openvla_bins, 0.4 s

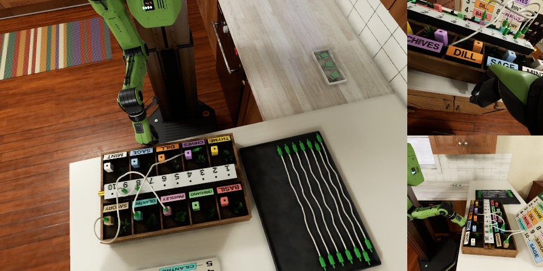R -195 16 1093, 28 25 92, -4 97 -25, 0, tips 15 39 124, 16 54 126, 6 43 73, -10 40 66. Base. Camera 1934, -2 -43 -90

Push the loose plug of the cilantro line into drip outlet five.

130 142 121 114 128 127 0 128 128 128 128 128 128 128 128 128 128 128 128 128 128 128
